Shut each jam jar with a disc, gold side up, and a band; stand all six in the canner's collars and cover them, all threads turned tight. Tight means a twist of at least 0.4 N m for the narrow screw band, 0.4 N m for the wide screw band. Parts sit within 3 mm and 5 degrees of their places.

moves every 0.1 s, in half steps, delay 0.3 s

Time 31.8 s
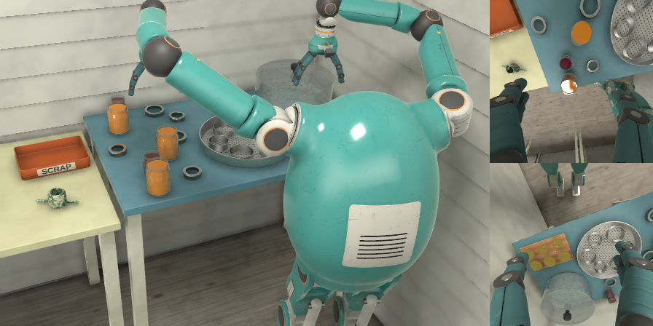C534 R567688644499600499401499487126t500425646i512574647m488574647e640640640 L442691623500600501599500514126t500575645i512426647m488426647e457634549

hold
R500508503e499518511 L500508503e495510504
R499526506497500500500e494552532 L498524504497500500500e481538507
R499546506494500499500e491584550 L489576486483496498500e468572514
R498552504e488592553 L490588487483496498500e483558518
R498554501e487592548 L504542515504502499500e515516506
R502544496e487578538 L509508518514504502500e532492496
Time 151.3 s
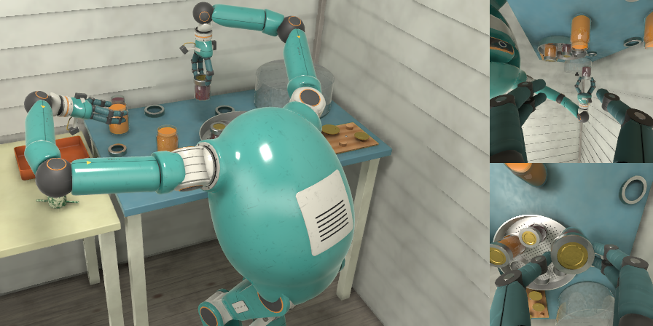C534 R475715695500600500455500589054t500465645i512537647m488535646e549668696 L410707617574535557439500579077t500547646i512454646m488453646e395698516

B497506484
B497505484
B497505484
B497505484
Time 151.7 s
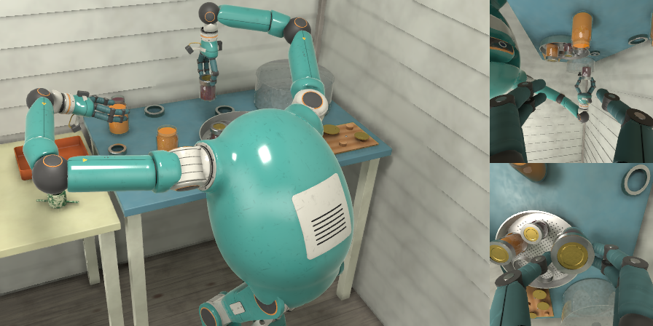C534 R480715695500600500460500591054t500465645i512537647m488535646e554668692 L412707620577535554442500582077t500547646i512454646m488453646e392698519

B497505486
B498504488
B498503489
B498503491
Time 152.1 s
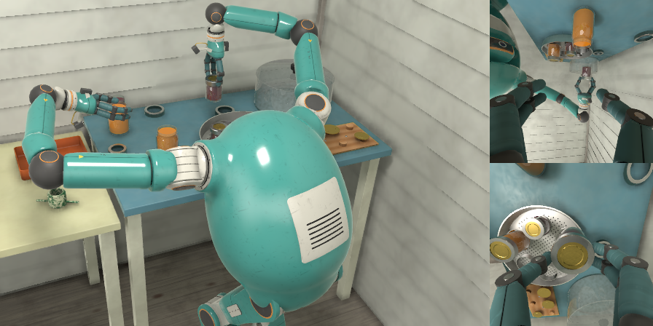C534 R486715695501600500464500593054t500465645i512537647m488535646e559668689 L414707623579535550447500585077t500547646i512454646m488453646e389698523

B499502494
hold
B500500499
Rt500534488m500470491 B499501498
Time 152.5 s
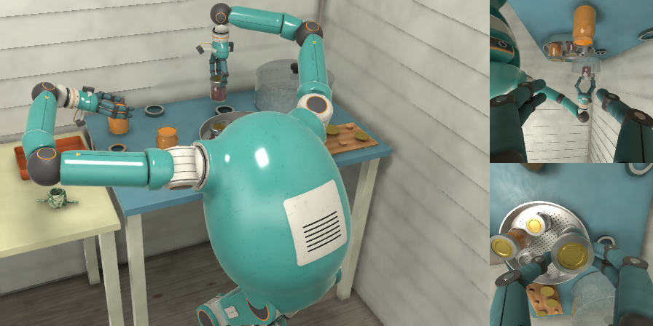C534 R489715694500600500467500594054t500465645i512537647m488535646e562668686 L415707625581535548449500586077t500547646i512454646m488453646e387698526

B499502495
B499502493
B498503491
B498504489
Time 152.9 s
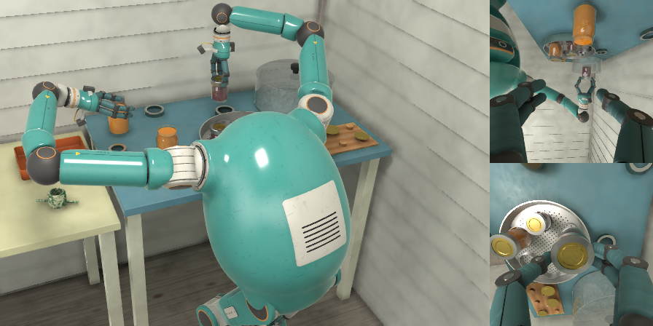C534 R490715694501600500468500595054t500465645i512537647m488535646e563668686 L415707626581535547450500586077t500547646i512454646m488453646e387698527

B497505487
B497505485
B497505484
B497505484
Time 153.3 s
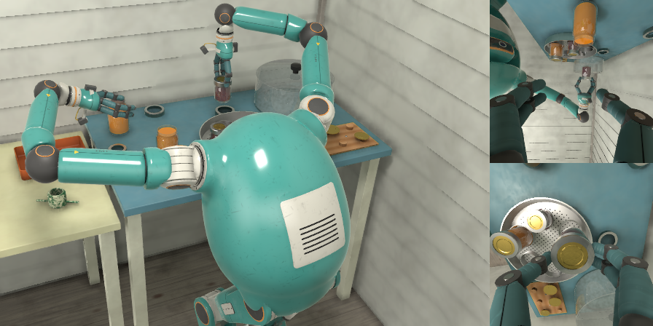C534 R493715694501600500471500596054t500465645i512537647m488535646e566668683 L416707627583535545452500588077t500547646i512454646m488453646e385698530

B497505484
B497505484
B497505484
B497505485
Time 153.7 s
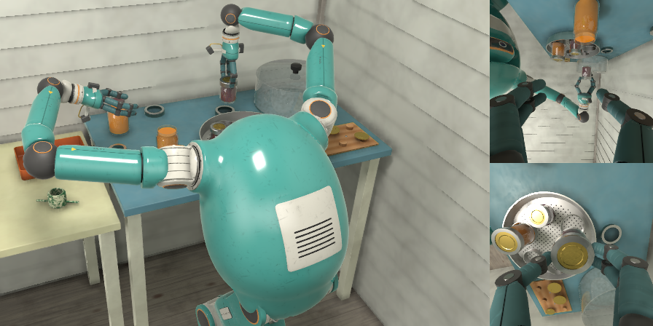C534 R498715693501600500475500597054t500465645i512537647m488535646e571668678 L419707630585535541457500590077t500547646i512454646m488453646e383698534

B497505487
B498504488
B499503490
B499502493
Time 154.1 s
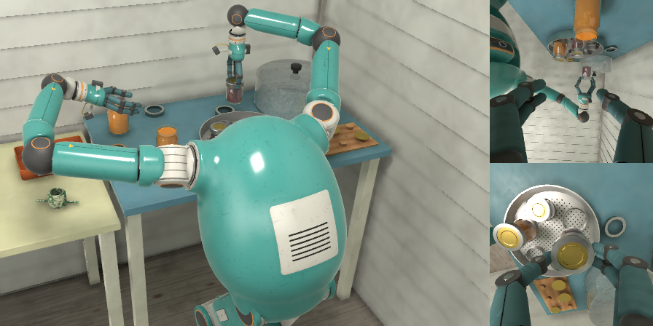C534 R504715692501600500480500598054t500465645i512537647m488535646e575668674 L421707633586535537461500592077t500547646i512454646m488453646e381698538

B499502495
hold
B499501498
B499501495
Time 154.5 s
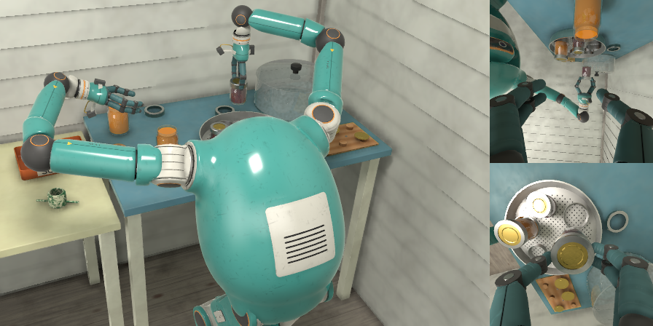C534 R506715691501600500482500598054t500465645i512537647m488535646e577668671 L422707634587535534464500593077t500547646i512454646m488453646e379698541

B498503491
B498504487
B497505486
B497505487
